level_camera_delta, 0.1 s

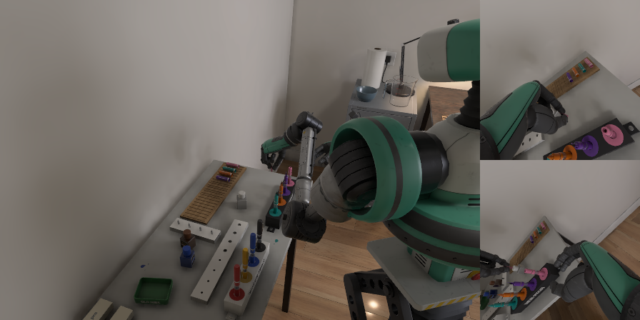R 284 736 1153, -71 30 -64, -51 40 76, 27, tips 15 26 124, 24 68 125, 6 67 125, -10 40 66, -22 39 60. L 111 701 1064, -4 100 1, 93 4 -35, 0, tips 15 -38 125, 16 -55 125, 6 -44 70, -10 -40 62, -21 -40 56. Base. Camera 840, 0 54 84, 100 0 0

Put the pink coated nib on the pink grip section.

R500500500500500500501t500499500i500500500r500500500l500500500 L543489525502501504500t500497499i500502500m500500500r500500501l500500500 B500500500
